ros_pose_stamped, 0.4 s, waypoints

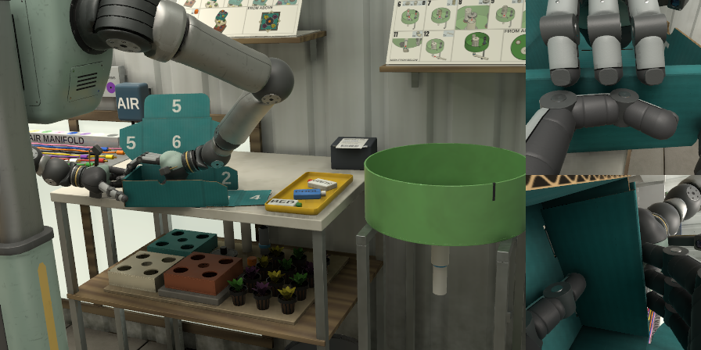R 429 69 875, -29 91 -30, -1 31 95, 46, tips 0 -33 146, 23 29 148, 0 31 147, -23 33 147. L 427 73 856, 24 -95 -17, -97 -23 -7, 126, tips 0 84 141, 23 22 99, 0 -82 144, -23 -76 146. Base. Camera -975 -1035 1371, 85 44 -28, 44 -89 -6
right_pose: {position: {x: 0.4289, y: 0.0691, z: 0.8750}, orientation: {x: 0.089, y: -0.800, z: -0.581, w: 0.118}}
right_gripper: {position: 0.0460}
right_thumb: {thumb_x: 0.0000, thumb_y: -0.0325, thumb_z: 0.1461}
right_index: {index_x: 0.0230, index_y: 0.0287, index_z: 0.1477}
right_middle: {middle_x: 0.0000, middle_y: 0.0312, middle_z: 0.1473}
right_ring: {ring_x: -0.0230, ring_y: 0.0334, ring_z: 0.1473}
left_pose: {position: {x: 0.4267, y: 0.0728, z: 0.8565}, orientation: {x: 0.587, y: -0.492, z: 0.521, w: 0.376}}
left_gripper: {position: 0.1261}
left_thumb: {thumb_x: 0.0000, thumb_y: 0.0837, thumb_z: 0.1412}
left_index: {index_x: 0.0230, index_y: 0.0217, index_z: 0.0987}
left_middle: {middle_x: 0.0000, middle_y: -0.0817, middle_z: 0.1438}
left_ring: {ring_x: -0.0230, ring_y: -0.0763, ring_z: 0.1463}
base: {forward: 0.0000, left: 0.0000, turn_left: 0.000}

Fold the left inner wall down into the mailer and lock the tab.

right_pose: {position: {x: 0.4289, y: 0.0698, z: 0.8816}, orientation: {x: 0.074, y: -0.779, z: -0.608, w: 0.133}}
right_gripper: {position: 0.0326}
right_thumb: {thumb_x: 0.0000, thumb_y: -0.0259, thumb_z: 0.1450}
right_index: {index_x: 0.0230, index_y: 0.0299, index_z: 0.1461}
right_middle: {middle_x: 0.0000, middle_y: 0.0328, middle_z: 0.1470}
right_ring: {ring_x: -0.0230, ring_y: 0.0350, ring_z: 0.1467}
left_pose: {position: {x: 0.4268, y: 0.0685, z: 0.8568}, orientation: {x: 0.586, y: -0.492, z: 0.523, w: 0.376}}
left_thumb: {thumb_x: 0.0000, thumb_y: 0.0736, thumb_z: 0.1463}
left_index: {index_x: 0.0230, index_y: 0.0220, index_z: 0.0987}
left_middle: {middle_x: 0.0000, middle_y: -0.0762, middle_z: 0.1466}
left_ring: {ring_x: -0.0230, ring_y: -0.0674, ring_z: 0.1497}
base: {forward: -0.0001, left: 0.0001, turn_left: 0.000}
